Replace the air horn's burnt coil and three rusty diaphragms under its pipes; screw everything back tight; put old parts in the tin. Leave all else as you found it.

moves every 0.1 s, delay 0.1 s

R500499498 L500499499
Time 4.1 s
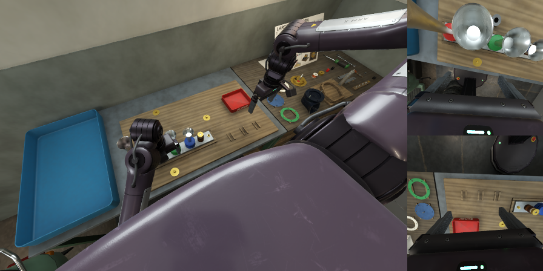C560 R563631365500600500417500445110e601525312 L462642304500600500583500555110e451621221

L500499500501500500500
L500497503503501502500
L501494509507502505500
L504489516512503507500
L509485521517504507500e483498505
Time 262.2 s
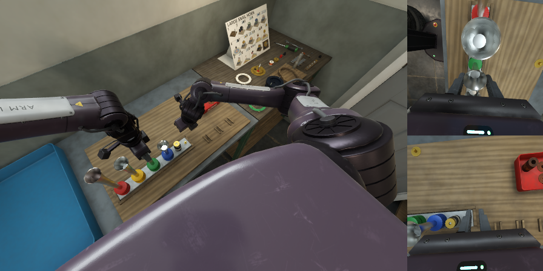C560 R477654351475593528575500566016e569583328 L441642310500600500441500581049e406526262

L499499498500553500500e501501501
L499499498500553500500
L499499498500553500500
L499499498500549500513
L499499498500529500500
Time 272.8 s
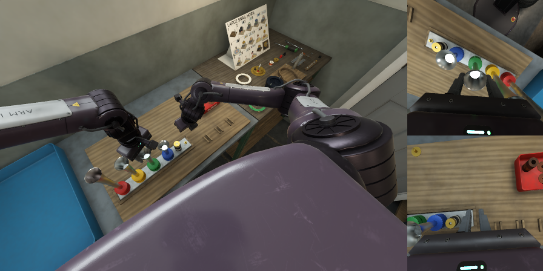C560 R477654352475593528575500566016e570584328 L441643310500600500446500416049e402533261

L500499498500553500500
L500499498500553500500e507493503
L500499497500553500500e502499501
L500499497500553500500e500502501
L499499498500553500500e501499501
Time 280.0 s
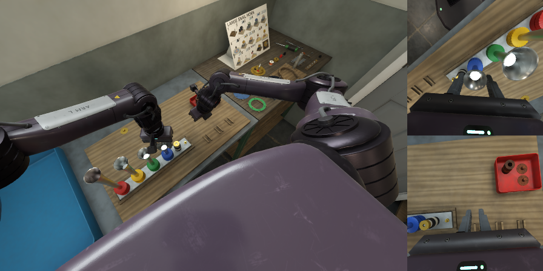C560 R492653365475593528575500566016e581576326 L456651323500600500400500498051e413553270

L500499498500449500500e501505499
L500499498500449500500e502498501
L500499498500448500500e502499501
L500499498500448500500e502502501
L500499498500449500500e502500501
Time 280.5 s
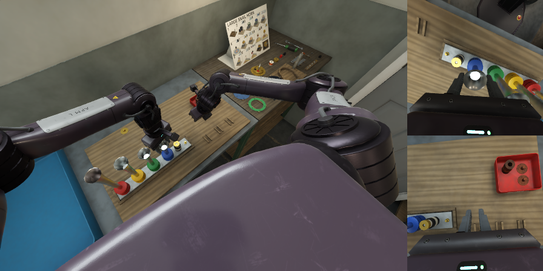C560 R492654365475593528575500566016e581576326 L456651323500600500448500415051e412556269

L500499498500449500500e502498501
L500499498500448500500e503500502
L500499498500448500500e502499501
L500499498500449500500
L500499498500449500500e503501502
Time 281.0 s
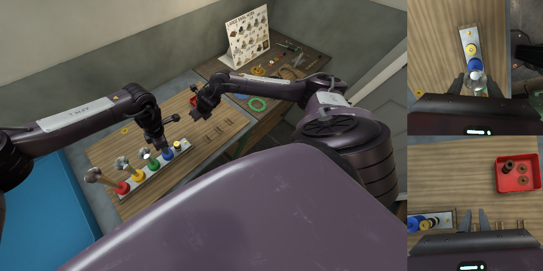C560 R492654365475593528575500566016e581576326 L456651323500600500552500414051e412556269

L500499498500448500500e503498502
L500499498500448500500e503499502
L499499498500448500500e503498503
L499499498500448500500e503502502
R500499499 L499499498500452500511
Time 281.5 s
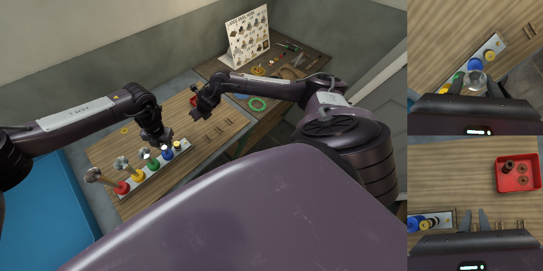C560 R492654365475593528575500566016e581576326 L456650323500600500599500487051e413555269

L499499499500471500500
L499499498500492500500
hold
hold
hold
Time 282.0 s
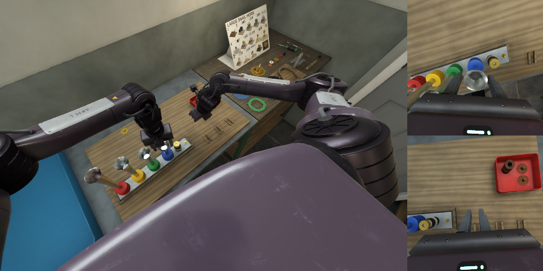C560 R492654365475593528575500566016e581577326 L456651323500600500595500531062e412559269

hold
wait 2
L500500499500523500500e504491504
L500500499500547500500
L500498498500554500500
L500498498500554500500
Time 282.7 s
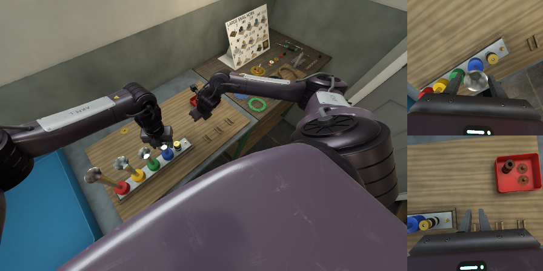C560 R492654365475593528575500567016e581576326 L456651323500600500600500507062e413555270

L500499498500554500500e507484505
L500500498500554500500
L500499499500554500500
L500499499500554499500e507483504
L499499499501554499500
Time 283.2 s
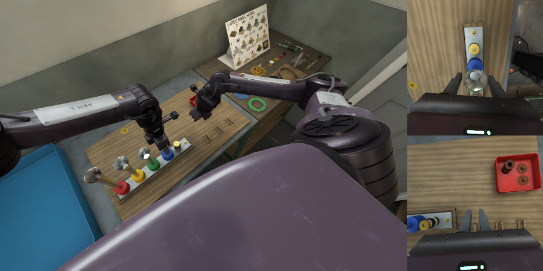C560 R492654365475593528575500566016e581576326 L456651323500600500547500412062e416546272

L499499498501554500500
L500499498500554500500e514484505
L500499498500554500500e512487504
L500499498500554500500e503497501
L500499498500554500500e501503501
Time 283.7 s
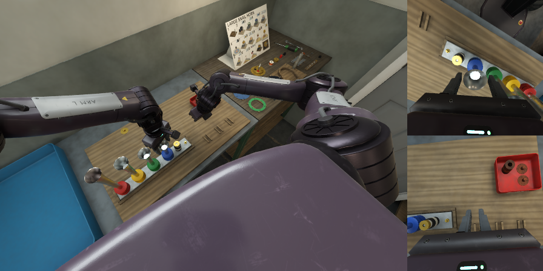C560 R492654365475593528575500566016e581576326 L456651323500600500447500415062e420537273

L499499499501554500500e502501501
L500500499501554499500e502501501
L500500498500554500500e502501501
L499499498500554500500e501504501
L500499498500555500500e501503501
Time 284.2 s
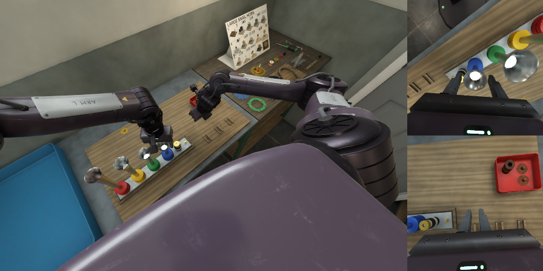C560 R492654365475593528575500566016e581576326 L456651323500600500400500503062e420537273

L500499498500554500460e502501501
L500499498500554500460e502501501
L499499499500551500460e502501501
L500499499500530500500
L500500498500505500500e498507500
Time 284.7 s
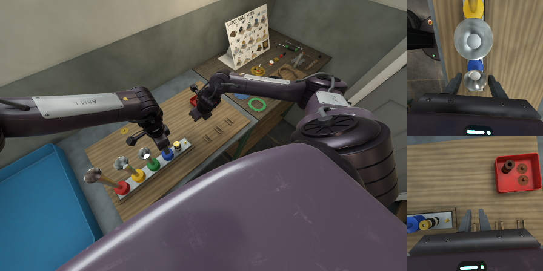C560 R492654365475593528575500566016e581576326 L456651323500600499451500587062e420537273

L500499498500477500460
L500499498500455500490
L500499498501447500490
L500499498501446500490
L499499498500446500500e495515499
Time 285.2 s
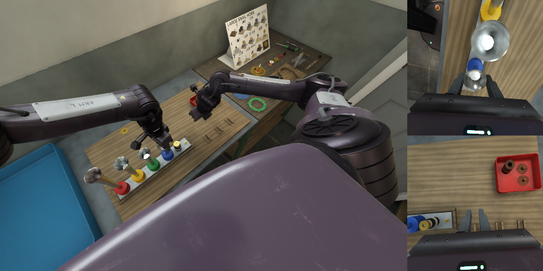C560 R492654365475593528575500566016e581576326 L456650323500600500416500554049e417543272

L500499498500446500500
L500500498500445500500e497514497
L500500498500446500500
L500500498500446500500
L500500498500446500500
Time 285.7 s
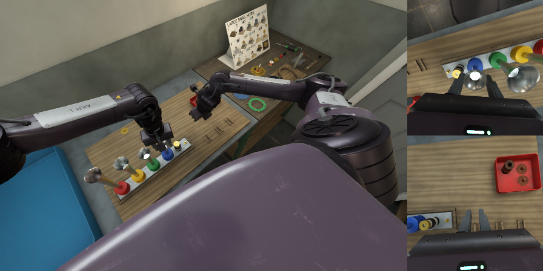C560 R492654365475593528575500566016e581576326 L456651323500600500411500454049e414552270

L500500498500446500500e499513497
L499500498500446500500e501504500
L499500498500446500500e501502500
L499500498500445500500e501498500
L499500498500445500500e502499501
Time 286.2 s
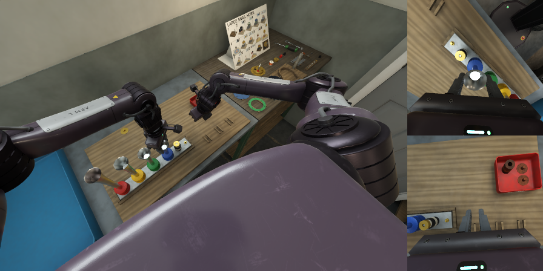C560 R492654365475593528575500566016e581576326 L456650323500600500484500401049e412556269

L499500498500446500500e502500501
L499500498500446500500e502499501
L499500498500446500500e502500501
L499500498500446500500e503499503
L499500498500445500500e503502502
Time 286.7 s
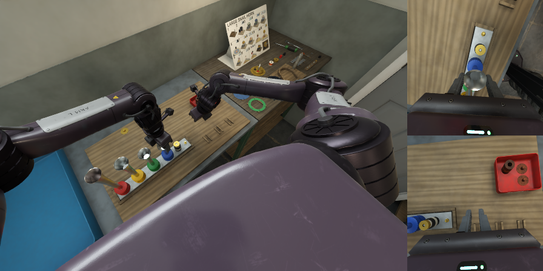C560 R492654365475593528575500566016e581577326 L456651323500600500584500446049e412556269

L499500498500445500500e502502501
L499500498500450500513
L499500498500470500500
hold
hold
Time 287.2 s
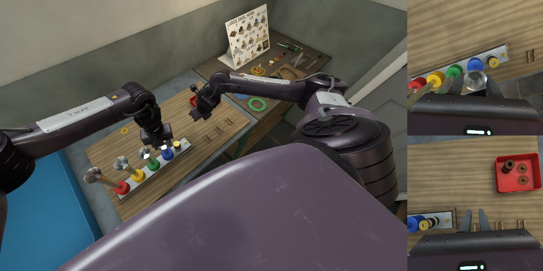C560 R492654365475593528575500566016e581577326 L456650323500600500595500531049e412557269

L500500498500501500500
hold
hold
hold
hold
L500499499500524500500e504491503
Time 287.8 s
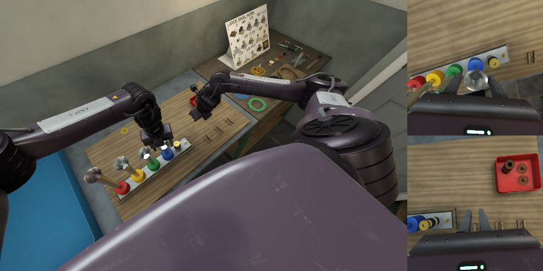C560 R492654365475593528575500566016e581576326 L456650323500600500595500531062e412557269

L500499499500547500500e507476506
L500499499500553500500
L500499498500554500500e508481506
L499499498501554500500
L499499498501554500500
